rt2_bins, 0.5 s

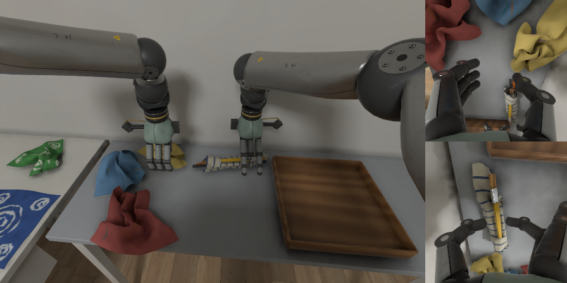R 654 -59 67, 0 0 -100, -99 -13 0, 30, tips 0 -25 129, 23 103 129, 0 23 131, -23 102 130. L 566 188 107, 0 1 -100, 100 2 0, 60, tips 0 40 145, 23 -37 147, 0 -38 146, -23 -38 147. Base. Camera 140 8 552, 75 7 -66, 9 -100 0

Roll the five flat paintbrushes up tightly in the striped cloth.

0 128 123 127 128 128 132 194 128 128 128 128 128 128 128 128 128 128 128 128 128 128 128 128 128 128 133 128 128 128 128 128 128 128 128 128 128 128 128 128 128 128
